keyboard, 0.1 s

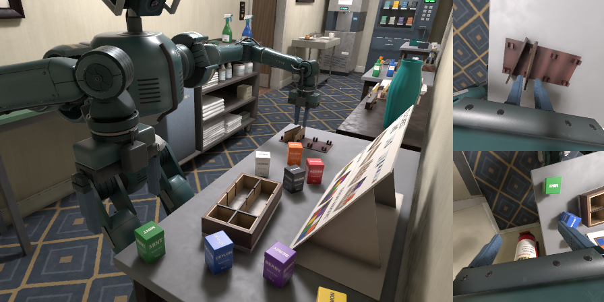R -154 297 405, 1 100 -1, 55 0 84, 110. L 300 428 1139, -1 100 0, 84 1 -54, 22. Base. Camera 516, 1 44 90, 100 -2 0

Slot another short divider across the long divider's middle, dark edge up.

L> f9
